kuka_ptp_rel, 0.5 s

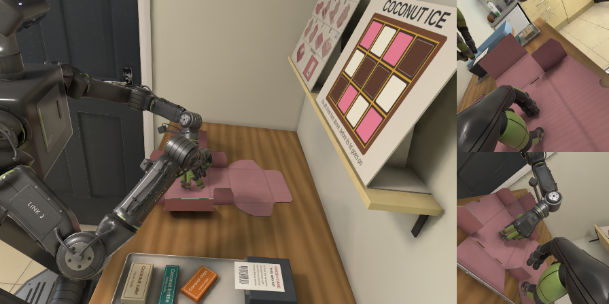R joints 51 32 -32 102 76 -79 -48, 516 -99 154, 37 11 -92, 2 99 13, 29, tips 15 23 124, 23 67 126, 7 67 125, -10 42 59, -22 41 53. L joints 62 34 -70 88 93 -65 -47, 478 68 17, 2 0 -100, 1 100 0, 25, tips 16 -27 124, 24 -65 124, 6 -68 125, -10 -40 65, -22 -40 58. Torso joints 409. Base. Camera 445 -849 706, 16 84 -51, 99 -13 10

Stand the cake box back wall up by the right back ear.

R: PTP_REL {A1 15.35, A2 -17.90, A3 -8.63, A4 -39.22, A5 -0.10, A6 -5.84, A7 -9.12}
R: GRIP(32.2)
R: SET_thumb({thumb_x 0.3, thumb_y 1.4, thumb_z 0.4})
R: SET_index({index_x 1.1, index_y -1.0, index_z -0.1})
R: SET_middle({middle_x 0.1, middle_y 0.2, middle_z 1.0})
R: SET_ring({ring_x 0.1, ring_y -0.1, ring_z 2.9})
R: SET_little({little_x 0.0, little_y -0.4, little_z 3.2})
L: GRIP(29.3)
